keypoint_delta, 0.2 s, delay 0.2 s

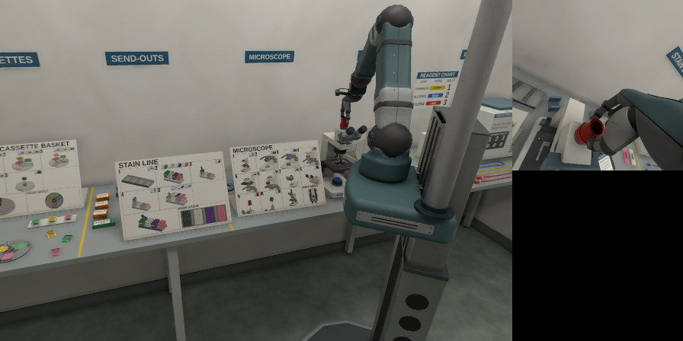R 417 429 1459, 1 100 1, 6 -1 100, 14, tips 7 25 124, 22 64 126, 7 45 70. Base. Camera 796, 1 43 90, 100 -3 0

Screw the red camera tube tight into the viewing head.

R500500500501499511500500487t509498500i493503500m500500500 B500500500
